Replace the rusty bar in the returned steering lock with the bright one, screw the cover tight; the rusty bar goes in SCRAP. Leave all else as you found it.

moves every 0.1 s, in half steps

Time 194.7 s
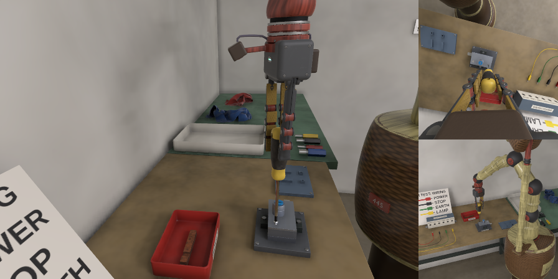C521 R531545358500600500506500400031e609414389

R501504502498614501500
R501504502498620501500
R501504502498620501500
R501504502498620501500
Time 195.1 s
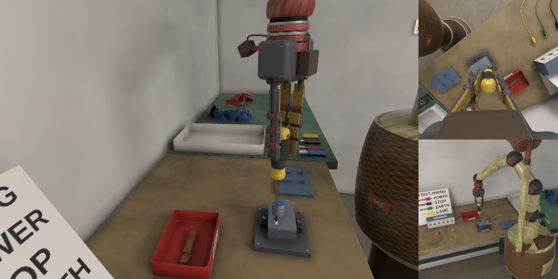C521 R531545358500600500424500435031e609414389

R501504502498622501500
R501504502498614501500
R501504502498572501500
R503502501498528501500
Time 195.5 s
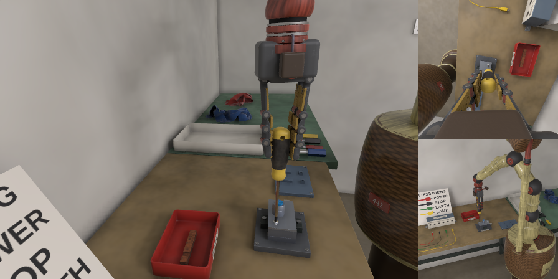C521 R531546358500600500400500503031e609414388

Re500516500
hold
hold
R502502503498544501500
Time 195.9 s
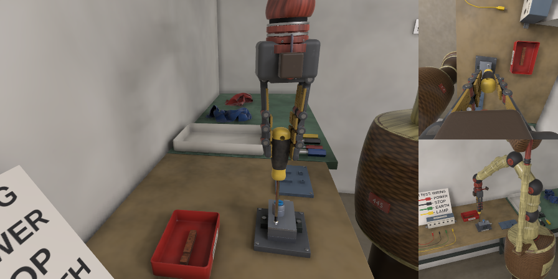C521 R531546358500600501400500506031e609415388

R502502503498590501500
R501502502498610501500
R501502502499610503500
R501502502499610503500
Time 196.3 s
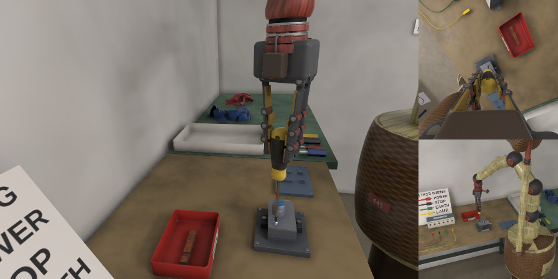C521 R531546358500600501428500570031e609415388

R502502503498612501500
R500502504498612501500
R502502503498612501500
R502502503499610503500
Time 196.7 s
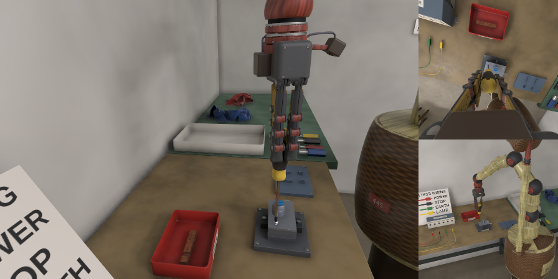C521 R531546358501600500491500600031e609415388

R502502503499610503500
R502502503499612503500
R502502503499612503500
R502502503499612503500
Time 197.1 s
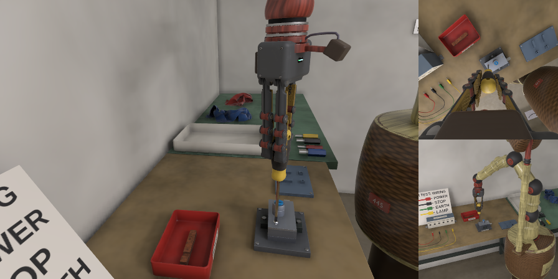C521 R531546358500600501573499568031e609414388

R502502503499612503500
R502502503499610503500
R502502503499610503500
R502502503499612503500
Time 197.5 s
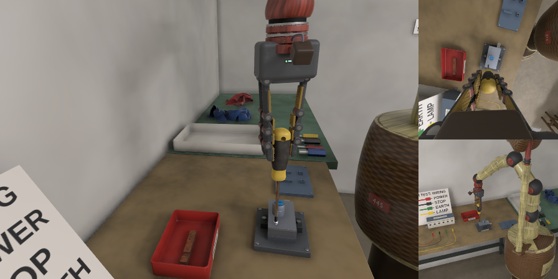C521 R531546358500600500600500494031e609414389

R502502503499612503500
R502502503499612503500
R502502503499604503500
R501494502500566500500
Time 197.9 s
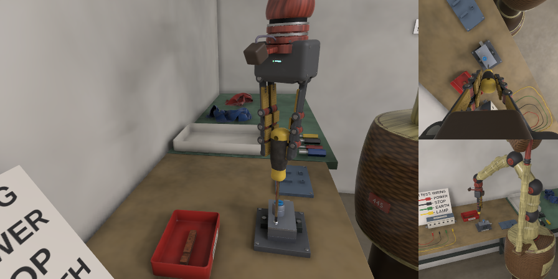C521 R531546358500600500566500425031e609414389

R501486502500518500500
R501486502500458500500
R502490503500410500500
R502496503500386500500
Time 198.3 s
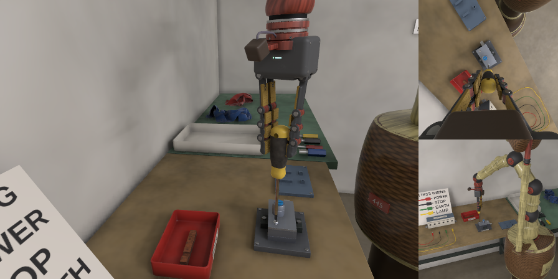C521 R531544358500600500581500441031e610414389

R502496503500382500500
R501496502499382498500
R499496503499384498500
R499496503499384498500
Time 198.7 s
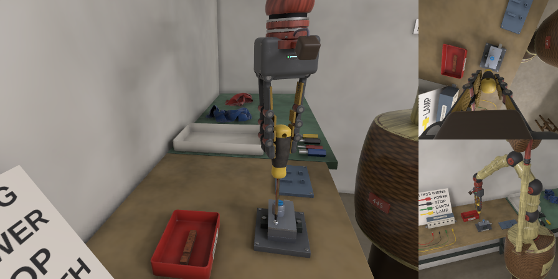C521 R531544358500600500597500523031e610414389

R502498503500382500500
R503496501500382500500
R503496501500382500500
R501496502500382500500
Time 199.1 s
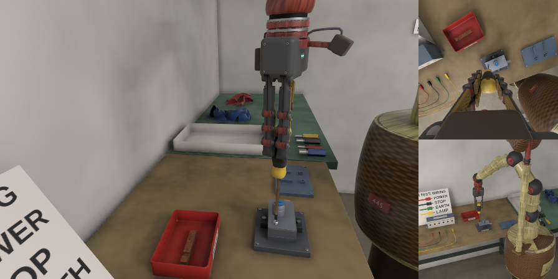C521 R531544358500600500555500584031e610413389

R502498503499382498500
R502496503499382498500
R501496502500382500500
R503496501500384500500
